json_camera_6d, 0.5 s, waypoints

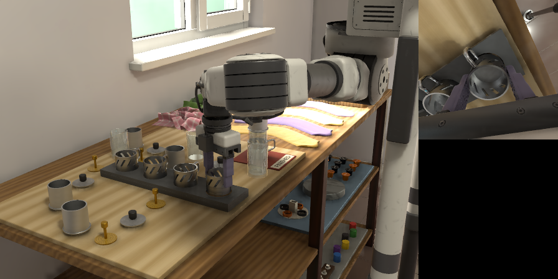R 22 89 1159, 3 94 33, 61 24 -76, 59. Base. Camera 540, -2 -94 -33
{"arm": {"position": [0.022, 0.089, 1.159], "rotation": [0.793, -0.222, 0.567, 0.608, 0.244, -0.755], "gripper": 0.059}, "base": [0.000, 0.000, 0.000]}

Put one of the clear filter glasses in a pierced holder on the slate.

{"arm": {"position": [0.022, 0.097, 1.161], "rotation": [0.794, -0.221, 0.567, 0.608, 0.246, -0.755], "gripper": 0.070}, "base": [0.000, 0.000, 0.000]}
